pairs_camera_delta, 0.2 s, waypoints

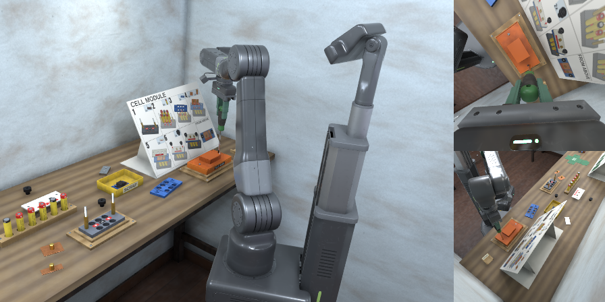R -20 -145 1662, -9 91 41, -49 -40 77, 31. Base. Camera 1587, 8 -91 -41

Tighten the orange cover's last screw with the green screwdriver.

position x=+2 y=+1 z=+3 rotation rx=-2.0 ry=+21.4 rz=+9.4 grip=-10 | base forward=+0 left=+0 turn_left=+0.0
